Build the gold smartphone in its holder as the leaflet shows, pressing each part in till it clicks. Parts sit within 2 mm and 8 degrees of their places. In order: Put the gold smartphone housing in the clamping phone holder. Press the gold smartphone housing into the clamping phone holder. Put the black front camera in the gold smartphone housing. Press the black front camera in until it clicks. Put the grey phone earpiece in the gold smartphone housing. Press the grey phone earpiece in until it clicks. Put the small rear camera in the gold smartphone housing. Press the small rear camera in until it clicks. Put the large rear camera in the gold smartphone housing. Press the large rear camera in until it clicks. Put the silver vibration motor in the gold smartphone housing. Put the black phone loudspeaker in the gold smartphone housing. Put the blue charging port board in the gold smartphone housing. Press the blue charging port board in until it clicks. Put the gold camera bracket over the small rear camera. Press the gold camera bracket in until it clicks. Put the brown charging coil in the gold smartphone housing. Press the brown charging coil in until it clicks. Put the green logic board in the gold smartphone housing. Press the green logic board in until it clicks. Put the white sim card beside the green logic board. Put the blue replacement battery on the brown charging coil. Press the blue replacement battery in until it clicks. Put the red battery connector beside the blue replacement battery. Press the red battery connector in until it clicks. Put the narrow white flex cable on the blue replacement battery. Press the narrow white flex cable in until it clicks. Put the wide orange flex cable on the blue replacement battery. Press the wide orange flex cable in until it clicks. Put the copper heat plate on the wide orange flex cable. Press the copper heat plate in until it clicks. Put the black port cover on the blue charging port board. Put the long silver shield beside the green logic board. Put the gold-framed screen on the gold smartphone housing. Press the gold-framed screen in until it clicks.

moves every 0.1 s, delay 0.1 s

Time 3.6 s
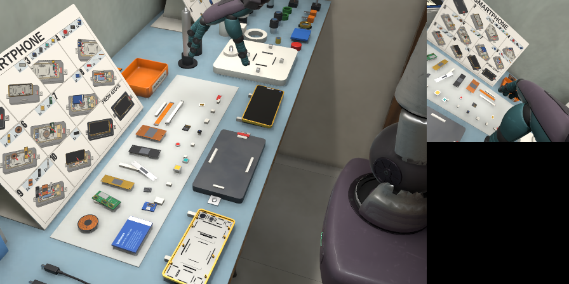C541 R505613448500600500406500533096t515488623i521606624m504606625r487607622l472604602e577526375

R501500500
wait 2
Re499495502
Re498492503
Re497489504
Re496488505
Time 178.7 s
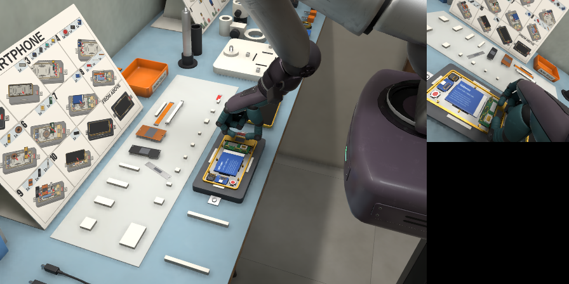C541 R516659444500599487405504532009t517529606i518564608m506544574r490540566l479539560e504538409

R493499567501500502500t500496500i501497499e513511530
R492499567501500502500t500499499i501494498m500500497r500500498l500500498e514514530
R492499567501500502500t500502500i500499500m499500500r499500500l501500500e515517530
R492500567501499502500m500500501r500500501l500500501
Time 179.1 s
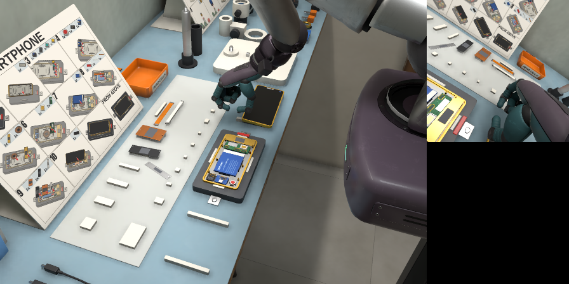C541 R513659466498599487405502531007t517529606i519559607m506544573r490540565l479539559e509543421

R493501564l500500501
R494505552502500502500t500501499i500498499m500500499r500500499
R496509536t500501500i500501500m499500500r499500500
R498508519501500501500i500501500
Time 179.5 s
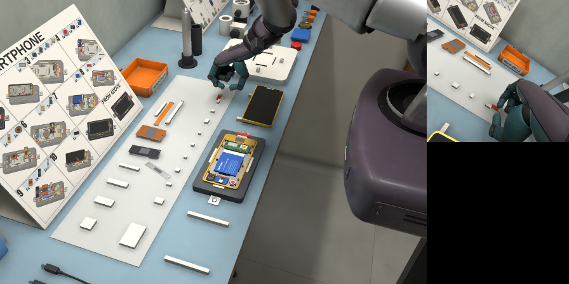C541 R510661489496599488405500531003t517533606i518559607m506543573r490540565l479539560e515550431

Rm500500501r500500501
R500501500
hold
hold
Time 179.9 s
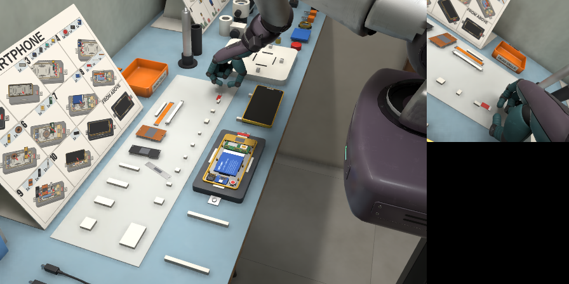C541 R510662491496599488405500530003t517533607i518561608m506543574r490540566l479539560e516552432

hold
hold
R500498498
hold
hold
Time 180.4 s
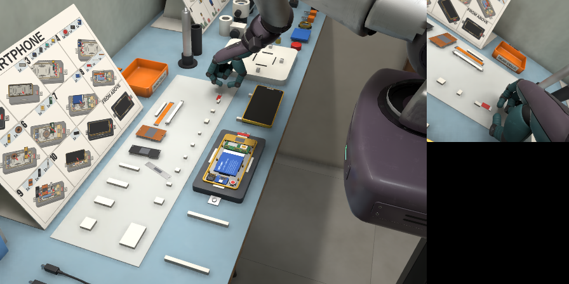C541 R510662491496599488405500530003t517533607i518561608m506543574r490540566l479539560e516551432

hold
R495508497500501500500
R490516495
R490519495
R495515497
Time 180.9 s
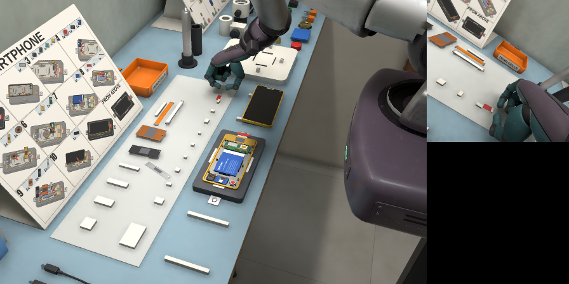C541 R507665490496599488405500531003t517533607i518561608m506543574r490540566l479539560e515554431

R500509498
R501503499
hold
hold
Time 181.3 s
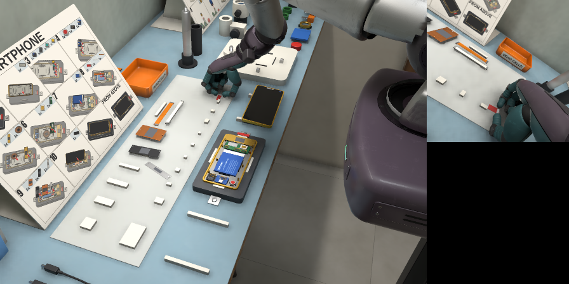C541 R507669489496599488405500531003t517533607i518561608m506543574r490540566l479539560e515556432

Rt500505500i500495500
hold
Ri501495500
Rt500498499i500499499
Rt501500498i501497498m500500499r500500499l500500499
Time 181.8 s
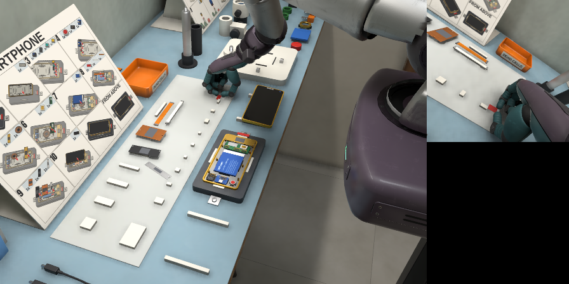C541 R507669489496599488405500531000t517536607i519557608m506543574r490540566l479539560e515556432

Rt501503497i501495497m500500497r500500497l501500497
R501498499
R501496499m500500497r500500497l501501497
R501493499t500505498m500500497r500500497l501500497
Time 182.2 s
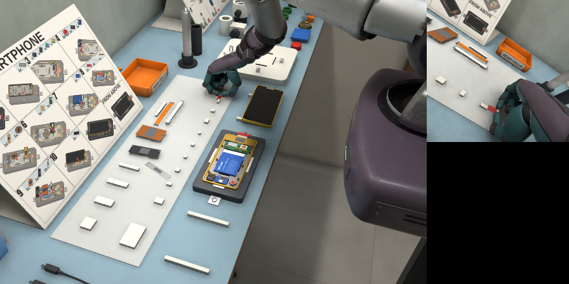C541 R507668489496599488405500531000t518535606i519556608m506543571r490540563l479539557e515556432

R500490499m500500497r500500497l500500498
R500489499m500500497r500500497l500500498
hold
Rm500500497r500501497l500501498
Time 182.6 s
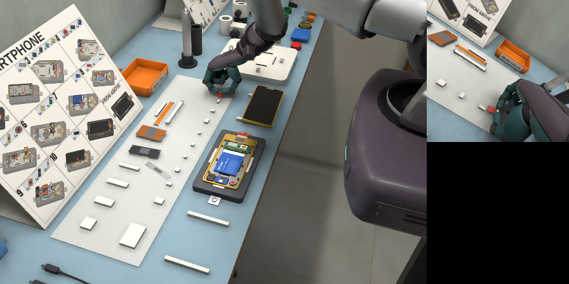C541 R506665489496599488405500531000t517535606i519556608m506544567r490540560l479540554e515553431

hold
Rm500500497l500501498
Rm500501498r500501499
R502494496
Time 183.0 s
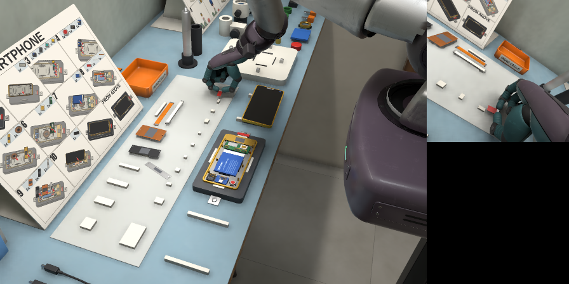C541 R507665489496599488405500531000t517535606i519556608m506544564r490541557l478541552e515553431

R503485490500501500500
R505480477499501501500m500501499r499501499l500501499e491480485
R508482462499501501500
R511489449498501501500
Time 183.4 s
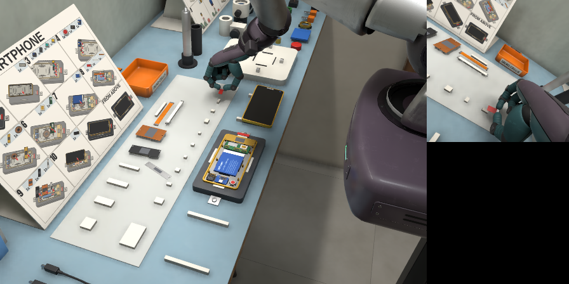C541 R509659480495599488405499533000t517535606i519556608m506545563r490542556l478542551e512547427

R512495444497501501500
R513499442497502501500
R513500442497502501500
R513499442497501501500e491491482
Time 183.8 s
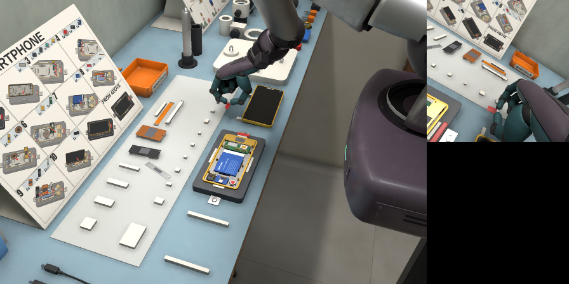C541 R513658459493599485406499535000t517535606i519556608m506545563r490542556l478542551e509540420

R513499442497501501500e491493483
R513500442497501501500e491496484
R512501442497501501500e492497485
R512504449497501500500e493503488
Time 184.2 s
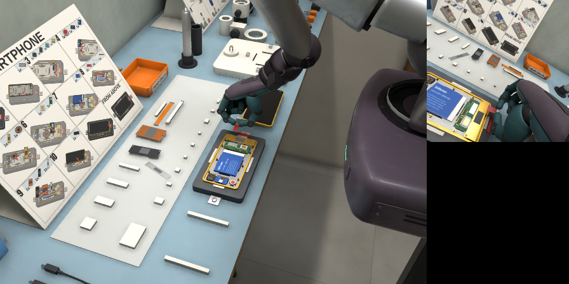C541 R517659440492598482407499536000t517535606i519556608m506545563r490542556l478542551e506538414

R509508461497501500500
R506510476
R503511488
R502509496
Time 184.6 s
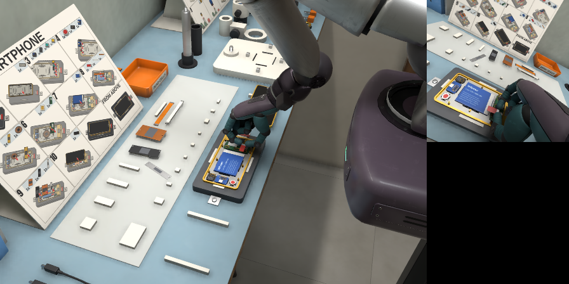C541 R519662429492598480407500537000t517535606i519556608m506545563r490542556l478542551e504541412

hold
hold
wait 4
R501500501
hold
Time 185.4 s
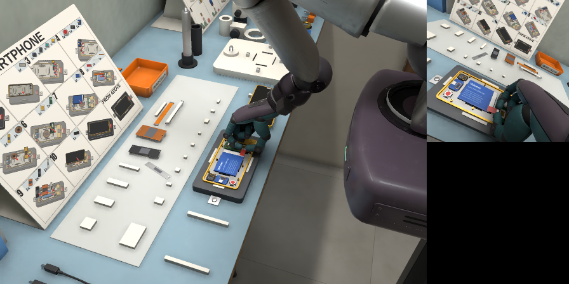C541 R519663429492598480407500537000t517535606i519556608m506545563r490542556l478542551e504543413

hold
hold
Rt501503499i500497499r500501500
Rt500501500i500499500
Rt500499500i500501500r500499500
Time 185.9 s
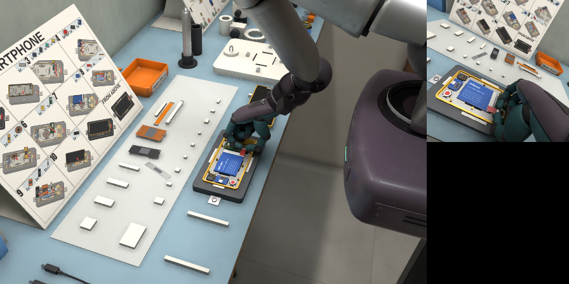C541 R519663429492598480407500537000t517535606i519556608m506545563r490542556l478542551e504543413

Rt500498500i500502500r500499500
hold
Rt500499500i500503500m500499505r500498502l500499501
Ri500502500r500498503l501497503
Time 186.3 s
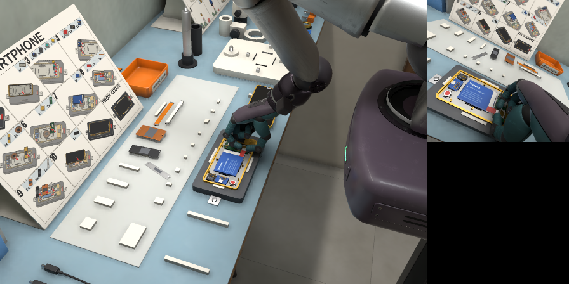C541 R519663429492598480407500537002t517534606i519558608m506545563r490542556l478542551e504543413

R501497500m500499505r500500502
R502494499501500500500r500500502l501499502
R508495497504500495500m500500503r500500502l500500502
R513498495507499490500m500500504l500501504
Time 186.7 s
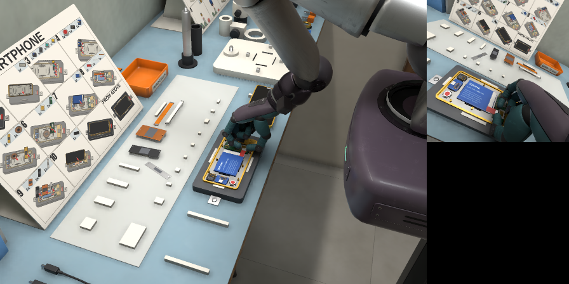C541 R520662429492598480407500537003t517534606i519560608m506544569r490540559l479539554e504541411

R512502496506499491500m500500504r500500502l500500503
R507505498r500500502l501500504
R503506500m500500502r500500502
R501504500r500500502
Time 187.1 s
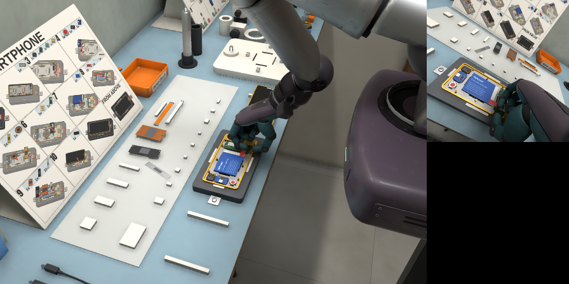C541 R523663428501599486407506536003t517534606i519560608m506544573r490540562l479539558e502541407

R501502500i499500500r500500502
R501500500r500500502
R501494500i499501501r500500502
R501488500
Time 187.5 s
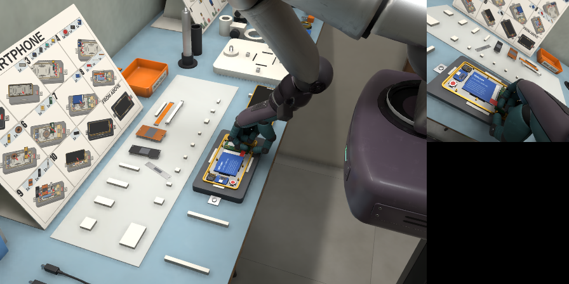C541 R523664428501599486407506536003t517534606i518559607m506544574r490540565l479539559e502541407

R501488500
hold
hold
hold
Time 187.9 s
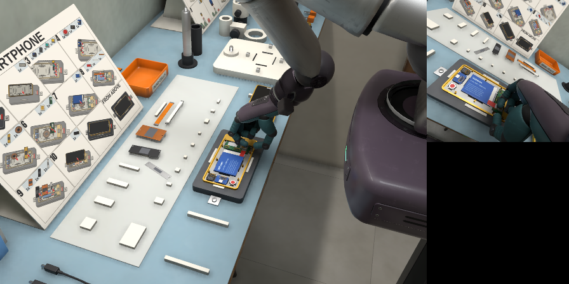C541 R523660428501599486407506536003t517534606i518560608m506544574r490540566l479539559e503538406

R495496508i500499500
R487493519t500501500e502492497
R477494533501500501500
R470497542501499502500
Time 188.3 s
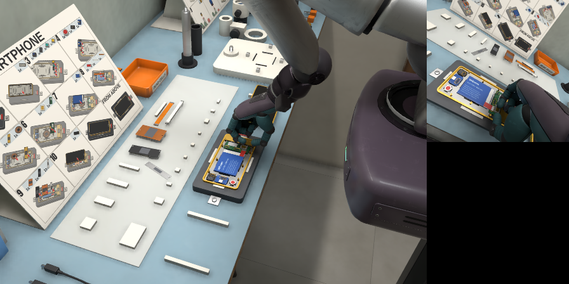C541 R519659434501599487407506536002t517534606i518559608m506544574r490540566l479539559e503536406

R466498548
R466499549501499502500
R465499549501499502500e503506511
R465499549501499502500e502509511
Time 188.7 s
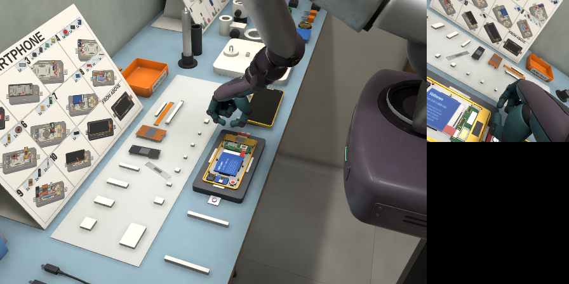C541 R506659452499599487406504535002t517535606i518559608m506544574r490540566l479539559e505536410

R465499549501499502500e503512513
R466499549e504514515
R466500549501499502500e504517516
R466501547
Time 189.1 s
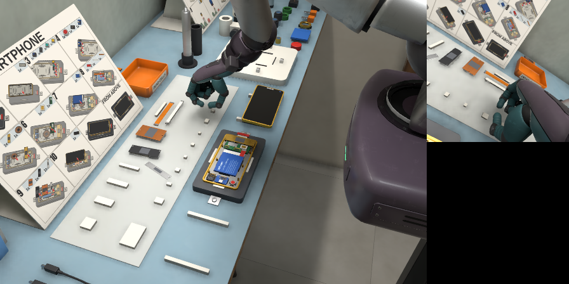C541 R494659468498599487406502534002t517535606i518559608m506544574r490540566l479539559e506541416

R473505538501500502500
R481508526501500502500
R491507513
hold
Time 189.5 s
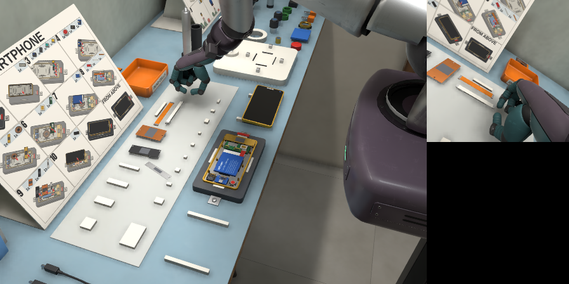C541 R485661481496599488406500533002t517535606i518559608m506544574r490540566l479539559e508547421

R499500501
hold
hold
R495506496
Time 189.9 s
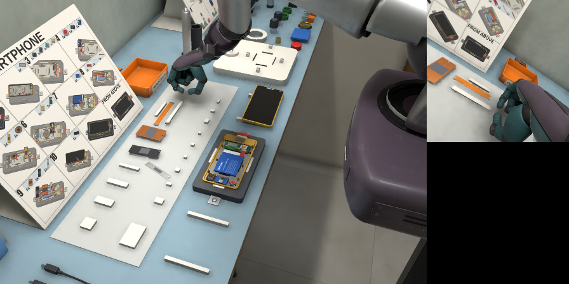C541 R484662482495599488406500533002t517535606i518559608m506544574r490540566l479539559e508548421

R491512494
R491516494
R496514497
hold
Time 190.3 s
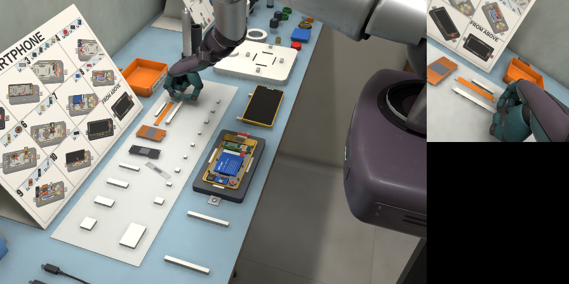C541 R481667480496599488406500533002t517535606i518559608m506544574r490540566l479539559e507551421

R501503499
hold
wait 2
Rt501504500i501495500
hold
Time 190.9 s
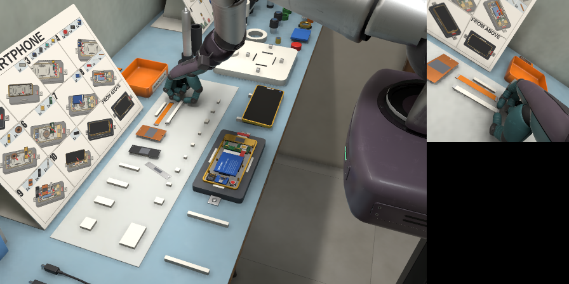C541 R481668480495599488406500533001t517535606i518559608m506544574r490540566l479539559e507552421

Rt500503500i500495500
Rt500498500i500499500
Rt500500498i500497498m500500499r500500499
Rt501503497i501496497m500500497r500500497l500500497
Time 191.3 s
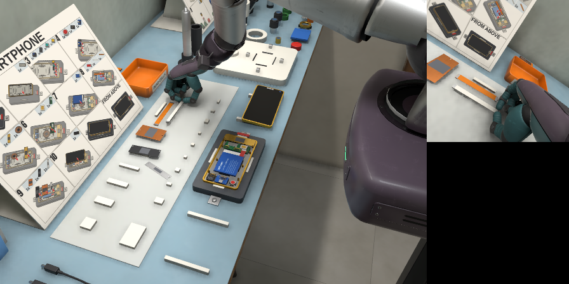C541 R481668480495599488406500533000t518536607i519555609m506544574r490540566l479539559e507552421

Rt500505498i501494497
R501497499i501495498m500500497r500500497l501500497
R501495500m500500497r500500497l501501498
R501493500m500500497l501501498
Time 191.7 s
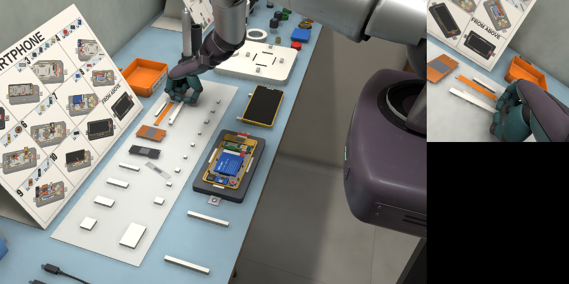C541 R481667480495599488406500533000t517536607i519554608m506544570r490540562l479539556e507552421

R500492499t501505497m500500497r500500497l500500498
R500494499m500500497l500500498
R501496499m500500497r500501497l500500498
hold
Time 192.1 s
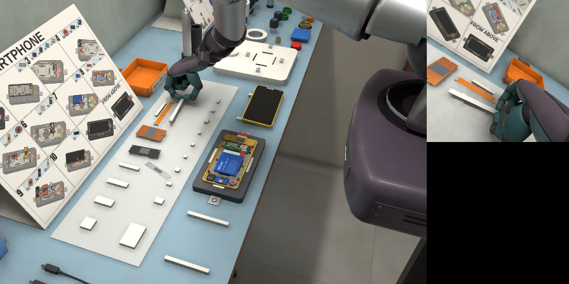C541 R481665480495599488406500533000t517536607i519554608m507544566r490540558l479540553e507550420

Rm500500497l500501498
hold
R501497499m500501498r500501499
R504488494
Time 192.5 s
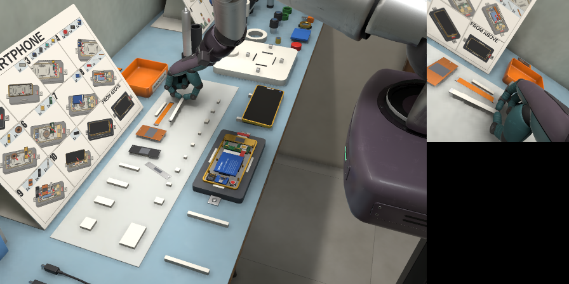C541 R481665480495599488406500533000t517536606i519554608m507544563r490541557l478541551e507550420

R508478486501500500500
R517473471501501500500r499501499l500501500
R525475458501502500500e494465473
R531483448501502499500
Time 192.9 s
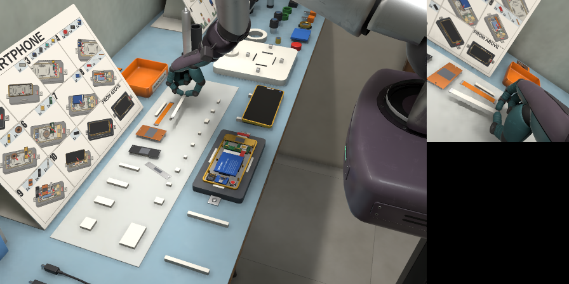C541 R485657474495599489406499534000t517536606i519554608m507545562r490542556l478542551e506539414

R533492444501502499500
R534498442501502499500
R535501442501502499500e493489475
R535503442501502499500e491496475
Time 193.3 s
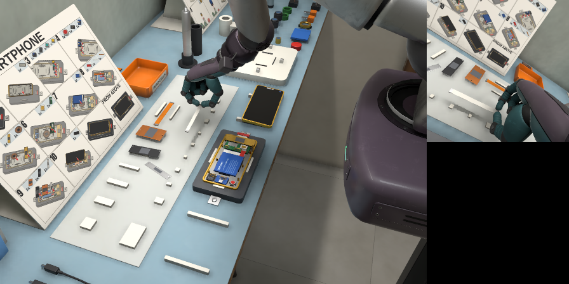C541 R497654453496600492407499537000t517536606i519554608m507545562r490542556l478542551e504532404

R533507445501502499500
R527511456501502499500
R519515469
R511518484
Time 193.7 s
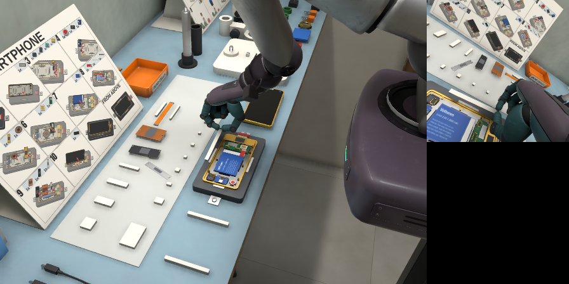C541 R508657435496600494408499539000t517536606i519554608m507545562r490542556l478542551e501534398

R505518493
R502512499
hold
hold
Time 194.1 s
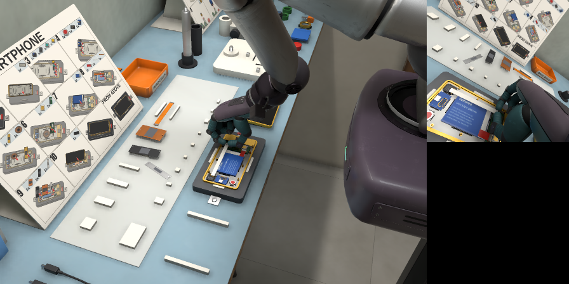C541 R510663432497600493408500540000t518536606i519554608m507545562r490542556l478542551e499539399

hold
Rt501504498i501496498r500501500
Rt500501499i500499499
Rt500499500i500501500r500499500
Rt500497500i500503500r500499500
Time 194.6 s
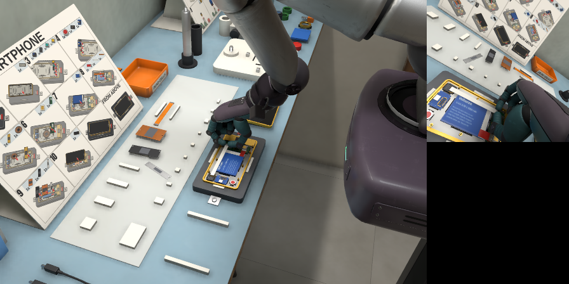C541 R510663432497600493408500540000t518535606i519555608m507545562r490542556l478542551e499539399

Ri500503500
Rt500500501i499504500m500499505r500499502l500500502
Rt500501500i499502500m500498507r500499506l501498505
R501497500m500498508r500499505l501497504
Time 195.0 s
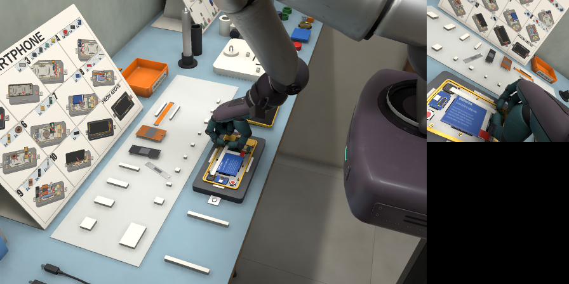C541 R510663432497600493408500540002t518534607i518559608m507543567r490541559l478541553e499539399

R501496498m500500506l501498504
R502496491498500499500r500500502l500500503
R502498484496500498500r500500502
R503500478495500497500m500500502r500500502l500500502e498495489
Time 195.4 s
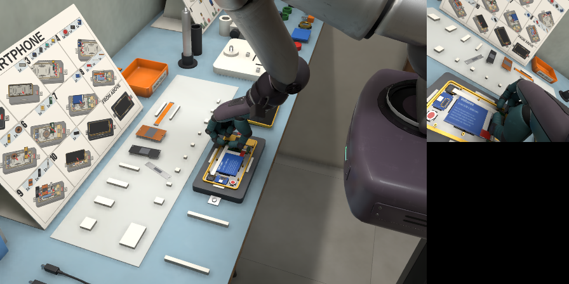C541 R510662430498600491408502540001t518535606i518559608m507543573r490540563l478540558e500537398

R503501478495500497500r500500502
R502501484r500500502
R501501493498500499500r500500502
R501503498
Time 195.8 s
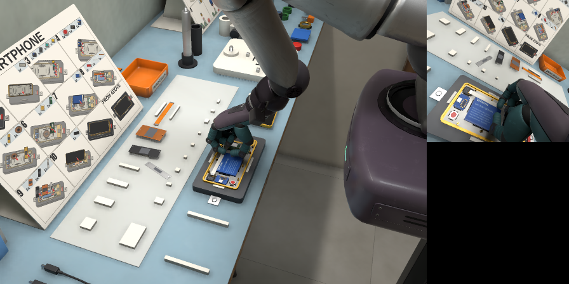C541 R511662423501599487408506540001t518535606i518559608m507543574r490540566l478539559e499536395

R501506500
R501506500
R501504500
R502503500
